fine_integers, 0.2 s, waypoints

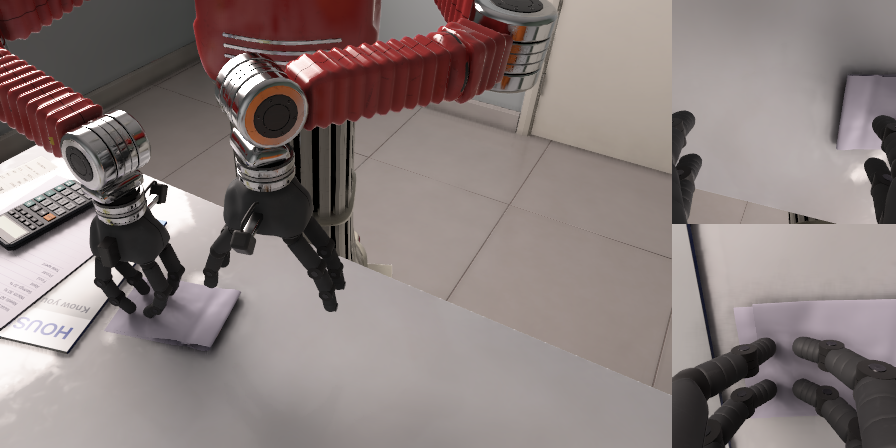R 561 -123 15, 0 0 -100, 16 99 0, 11, tips 18 -13 147, 18 14 146, -18 14 146, -18 -14 146. L 603 67 110, 0 0 -100, -16 -99 0, 126, tips 18 74 147, 18 -74 147, -18 -74 147, -18 74 146. Camera 1118 184 620, -77 -7 -63, -9 100 1
56080,-12346,1539,2565,31278,21,1146,1830,-1306,14662,1842,1440,14633,-1842,1411,14638,-1842,-1384,14637,60343,6700,11047,-31298,2547,-12,12610,1841,7351,14682,1842,-7418,14651,-1842,-7416,14652,-1842,7411,14644

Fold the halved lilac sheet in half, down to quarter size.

55971,-13373,1339,2523,31287,8,1421,1835,-1416,14648,1842,1503,14692,-1842,1379,14663,-1842,-1365,14682,60365,6770,10991,-31335,2368,52,12610,1840,7386,14604,1842,-7408,14653,-1842,-7408,14653,-1842,7362,14662
